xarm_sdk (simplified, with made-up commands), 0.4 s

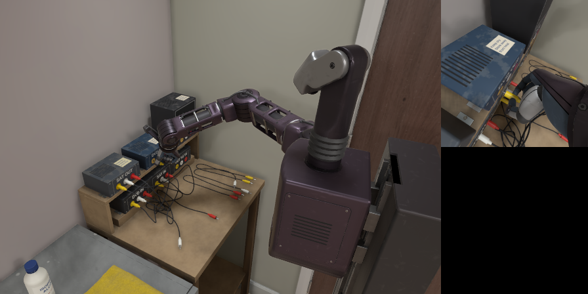R 600 -286 957, 41 26 -87, -6 -95 -31, 1, tips 15 29 90, 15 48 92, 5 38 53, -8 36 47, -18 35 43. Base. Camera 56 538 1619, 30 -80 -51, -93 -37 3
arm.set_servo_cartesian([600.3, -285.7, 956.9, -160.7, -22.0, -11.1])
arm.set_gripper_position(15)
arm.move_thumb(15.4, 28.7, 90.2)
arm.move_index(15.3, 47.6, 92.2)
arm.move_middle(5.3, 37.9, 52.7)
arm.move_ring(-8.4, 36.3, 47.0)
arm.move_little(-18.2, 35.0, 42.5)
base.move(0.0, 0.0, 0.0)

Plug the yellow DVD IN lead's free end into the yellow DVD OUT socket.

arm.set_servo_cartesian([603.7, -285.0, 958.0, -160.8, -20.9, -13.9])
arm.set_gripper_position(0)
arm.move_thumb(16.4, 39.7, 85.2)
arm.move_index(18.3, 35.6, 84.3)
arm.move_ring(-8.5, 36.5, 46.9)
arm.move_little(-17.9, 35.0, 42.4)
